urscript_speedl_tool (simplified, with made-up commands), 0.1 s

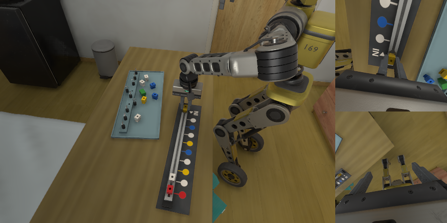R 286 341 1027, 0 100 0, 59 0 81, 110. L 82 604 593, 0 100 0, -98 0 20, 17. Base. Camera 641, 1 73 68, 100 -1 0

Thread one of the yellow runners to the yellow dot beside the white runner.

right: speedl(in_tool([0.000, 0.000, 0.000, 0.00, 0.00, 0.00]), a=5)
right: rq_move(0)
left: speedl(in_tool([0.013, -0.002, 0.015, 0.00, 0.00, 0.00]), a=5)
left: rq_move(255)
set_base([0.000, 0.000, 0.00])
